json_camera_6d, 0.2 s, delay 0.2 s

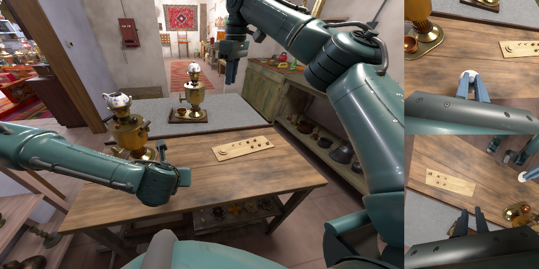R 103 -198 490, 0 79 61, -66 46 -60, 17. L -86 132 462, 0 18 98, 100 -1 0, 13. Base. Head -14 38. Camera 552, 0 -79 -62
{"right": {"position": [0.103, -0.198, 0.490], "rotation": [0.752, 0.402, -0.522, -0.659, 0.457, -0.597], "gripper": 0.017}, "left": {"position": [-0.086, 0.132, 0.462], "rotation": [-0.007, -0.984, 0.179, 1.000, -0.006, 0.004], "gripper": 0.013}, "base": [0.000, 0.000, 0.000], "head": [-0.240, 0.664]}

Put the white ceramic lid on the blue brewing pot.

{"right": {"position": [0.101, -0.198, 0.490], "rotation": [0.752, 0.400, -0.524, -0.659, 0.458, -0.596], "gripper": 0.017}, "left": {"position": [-0.087, 0.132, 0.462], "rotation": [-0.008, -0.984, 0.178, 1.000, -0.008, 0.001], "gripper": 0.000}, "base": [-0.016, -0.021, -0.065], "head": [-0.240, 0.664]}
